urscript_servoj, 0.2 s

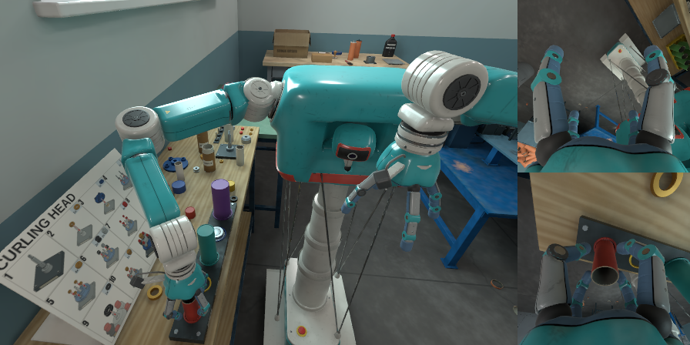R joints 57 72 -71 97 -96 72 66, 449 -398 72, 0 1 -100, -87 49 0, 52, tips 0 -33 123, 33 0 123, 0 33 123, -32 0 123. L joints 106 23 -66 78 -75 100 -10, 418 -22 356, 0 0 -100, 0 -100 0, 126, tips 0 73 123, 73 0 123, 0 -73 123, -73 0 123. Torso joints 528. Base. Camera 768 -230 663, -82 -4 -57, -6 100 2
servoj([0.9911, 1.2634, -1.2413, 1.6904, -1.6693, 1.2529, 1.1544]) # right
rq_move(149) # right
set_thumb([0.000, -0.033, 0.123]) # right
set_index([0.033, 0.000, 0.123]) # right
set_middle([0.000, 0.033, 0.123]) # right
set_ring([-0.032, 0.000, 0.123]) # right
servoj([1.8424, 0.3973, -1.1529, 1.3680, -1.3174, 1.7528, -0.1752]) # left
rq_move(0) # left
set_thumb([0.000, 0.073, 0.123]) # left
set_index([0.073, 0.000, 0.123]) # left
set_middle([0.000, -0.073, 0.123]) # left
set_ring([-0.073, 0.000, 0.123]) # left
set_torso([0.528])
set_base([0.000, 0.000, 0.0000])

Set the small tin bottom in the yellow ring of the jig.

servoj([1.0023, 1.2747, -1.2333, 1.7004, -1.6579, 1.2683, 1.1544]) # right
rq_move(147) # right
set_index([0.033, 0.000, 0.122]) # right
set_middle([0.000, 0.034, 0.123]) # right
set_ring([-0.033, 0.000, 0.123]) # right
set_base([0.000, 0.000, 0.0003])
